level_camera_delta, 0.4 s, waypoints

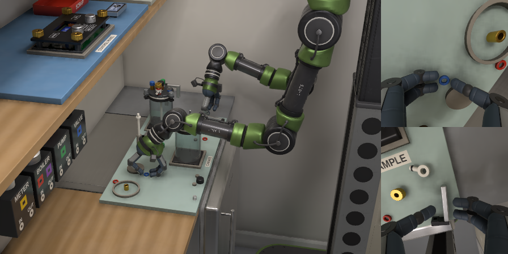R 83 1066 2027, 0 100 0, 40 0 92, 28, tips 0 -23 129, 12 22 130, -12 22 130. L -147 1100 1629, -14 99 -1, -98 -15 -11, 20, tips 0 19 129, 12 -18 130, -12 -18 130. Base. Camera 1117, 0 49 87, 100 0 0

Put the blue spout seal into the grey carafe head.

R500500500t500500500i500500500m500500500 L500502500500500500487t500492500i500507500m500507500 B500500500
